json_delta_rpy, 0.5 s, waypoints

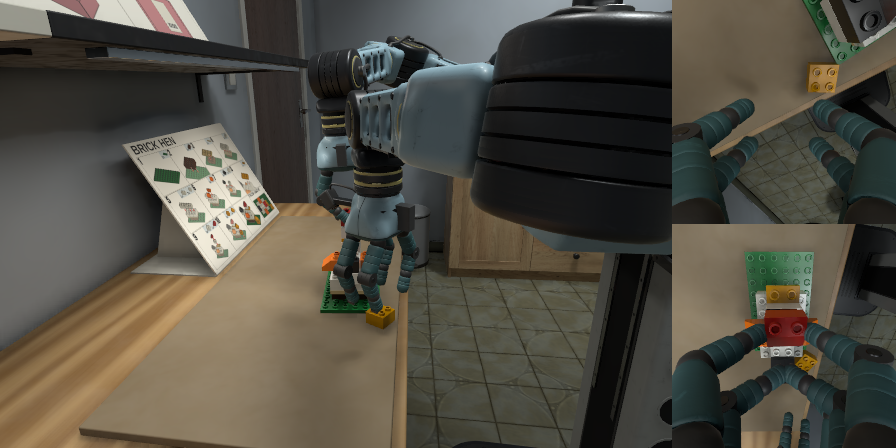R 397 47 950, -6 0 -100, -99 -12 6, 24, tips 19 -18 129, 19 21 131, -19 5 125, -19 -3 125. L 334 194 895, 0 0 -100, -49 -87 0, 46, tips 18 31 131, 19 -31 131, -19 -31 131, -19 31 131. Base. Camera 285 691 1157, 19 -93 -32, -98 -19 -4

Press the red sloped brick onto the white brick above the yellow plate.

{"right": {"position": {"x": 0.4, "y": 0.0, "z": -14.4}, "rotation": {"roll": 0.6, "pitch": 0.3, "yaw": 0.0}, "grip": 0.08, "thumb": {"thumb_x": -0.4, "thumb_y": 40.1, "thumb_z": -28.0}, "index": {"index_x": 0.0, "index_y": -55.0, "index_z": -53.2}, "middle": {"middle_x": 0.0, "middle_y": -38.6, "middle_z": -39.0}, "ring": {"ring_x": 0.0, "ring_y": 36.6, "ring_z": -39.0}}, "left": {"position": {"x": 0.2, "y": -0.1, "z": -0.2}, "grip": 0.42, "thumb": {"thumb_x": 0.0, "thumb_y": 0.2, "thumb_z": -0.2}, "index": {"index_x": 0.0, "index_y": 0.1, "index_z": 0.4}, "middle": {"middle_x": 0.0, "middle_y": 0.5, "middle_z": -0.4}, "ring": {"ring_x": 0.0, "ring_y": -0.1, "ring_z": -0.1}}}
